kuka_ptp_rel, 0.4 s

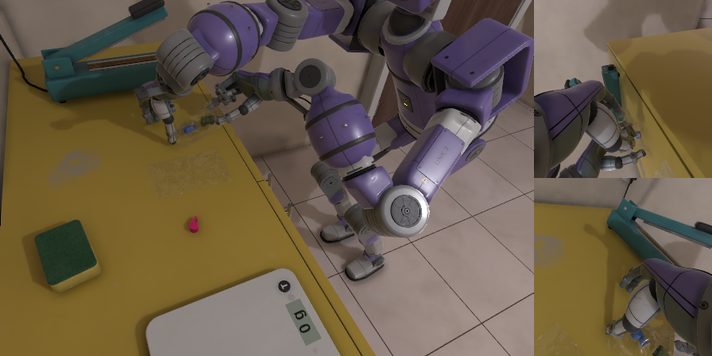R joints 140 -12 -102 24 -109 105 -75, 699 -49 22, -1 -1 -100, 27 -96 0, 67, tips 17 5 125, 24 88 125, 6 88 125, -10 40 66. L joints 96 27 -50 125 34 -69 -36, 583 -27 48, 88 -1 -48, 1 100 0, 24, tips 15 -20 124, 15 -74 125, 6 -44 74, -10 -40 66. Torso joints 185. Camera 781 569 488, -34 -61 -71, -90 43 7

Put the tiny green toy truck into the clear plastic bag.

R: PTP_REL {A1 2.36, A2 0.17, A3 0.58, A4 0.27, A5 0.57, A6 1.84, A7 -1.06}
R: GRIP(68.4)
R: SET_thumb({thumb_x -2.2, thumb_y 1.2, thumb_z -1.0})
L: PTP_REL {A1 -0.07, A2 -1.50, A3 -0.99, A4 -1.41, A5 -3.67, A6 0.13, A7 0.33}
L: GRIP(16.1)
L: SET_thumb({thumb_x 0.6, thumb_y -21.4, thumb_z -1.0})
L: SET_index({index_x 1.9, index_y 23.2, index_z -0.7})
L: SET_middle({middle_x 0.0, middle_y 0.3, middle_z -3.3})
L: SET_ring({ring_x 0.0, ring_y -0.1, ring_z -2.3})
